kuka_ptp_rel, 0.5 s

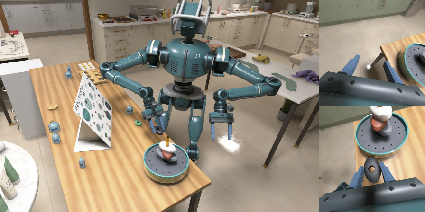R joints 76 47 -91 114 -121 50 30, 487 -77 104, 43 45 -79, 72 -69 0, 45. L joints 79 57 -89 122 -141 79 83, 512 244 145, 65 15 -74, 21 -98 -1, 70. Torso joints 402. Base. Camera 1342 76 820, -82 -15 -55, -21 98 5

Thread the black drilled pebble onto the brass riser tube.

R: PTP_REL {A1 9.48, A2 -13.56, A3 5.99, A4 -13.85, A5 5.03, A6 12.92, A7 9.31}
R: GRIP(35.2)
L: PTP_REL {A1 -0.27, A2 -0.03, A3 -0.16, A4 -0.11, A5 -0.34, A6 -0.23, A7 0.14}
SET_torso({t1 2.3})
